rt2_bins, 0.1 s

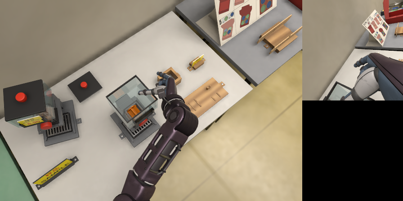R 180 -796 1120, 77 -40 -50, -55 -80 -22, 60, tips 13 -10 103, 13 89 104, 5 37 62, -8 34 56, -18 33 51. Base. Camera 163 -469 1791, 2 -37 -93, -100 -4 -1

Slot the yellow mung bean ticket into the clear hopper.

0 128 128 128 128 128 128 64 128 128 128 128 128 128 128 128 128 128 128 128 128 128 128 129 123 127
